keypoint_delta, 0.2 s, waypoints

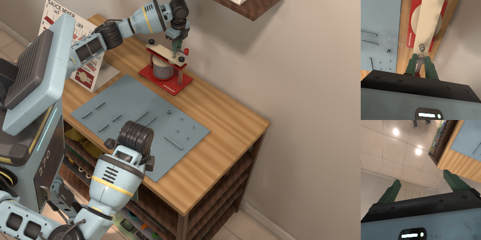R -70 1052 635, 0 100 0, 15 -1 99, 110. L 44 1221 1427, 0 100 1, 63 0 78, 21. Base. Camera 1450, 4 77 63, 100 -5 0

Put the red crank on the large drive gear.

R500500500 L494504506487501482513501515 B500500500
